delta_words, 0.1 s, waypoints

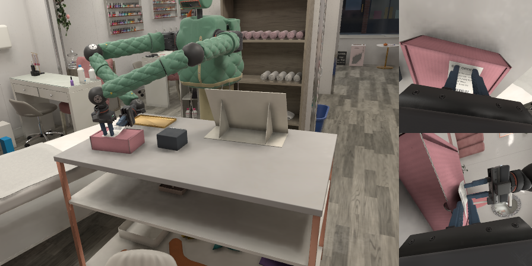R -455 573 1640, -32 21 -92, -7 -98 -19, 12. L -489 582 1546, 6 98 17, -95 0 32, 30. Base. Camera 671, -2 36 93, 100 4 0

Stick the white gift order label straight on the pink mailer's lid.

R right 0 tipaway 0 L down 4 tipaway 0 open 1 B500500500
